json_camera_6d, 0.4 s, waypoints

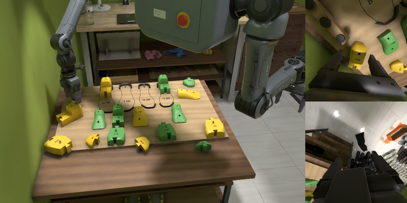R 607 13 1293, 1 83 55, 73 37 -57, 94. L -392 -18 1433, 1 84 55, 72 37 -58, 78. Base. Camera 892, -1 -83 -55
{"right": {"position": [0.607, 0.013, 1.293], "rotation": [0.683, -0.407, 0.606, 0.730, 0.373, -0.572], "gripper": 0.094}, "left": {"position": [-0.392, -0.018, 1.433], "rotation": [0.689, -0.401, 0.604, 0.725, 0.371, -0.581], "gripper": 0.078}, "base": [0.000, 0.000, 0.000]}

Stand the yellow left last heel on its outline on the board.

{"right": {"position": [0.607, 0.014, 1.293], "rotation": [0.683, -0.407, 0.606, 0.730, 0.373, -0.573], "gripper": 0.094}, "left": {"position": [-0.403, -0.001, 1.420], "rotation": [0.744, -0.373, 0.554, 0.668, 0.406, -0.624], "gripper": 0.078}, "base": [0.000, 0.000, 0.000]}
